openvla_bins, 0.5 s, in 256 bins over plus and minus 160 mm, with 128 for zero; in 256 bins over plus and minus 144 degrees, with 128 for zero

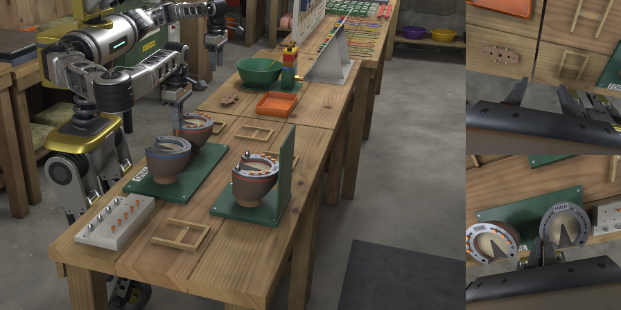R -160 -90 1564, -2 90 45, -31 42 -85, 5. L -61 -331 1991, -2 89 45, -34 42 -85, 60. Base. Camera 1653, 2 -90 -44

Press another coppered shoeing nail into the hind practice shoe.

127 151 138 128 128 128 0 128 128 128 128 128 128 138 128 128 128
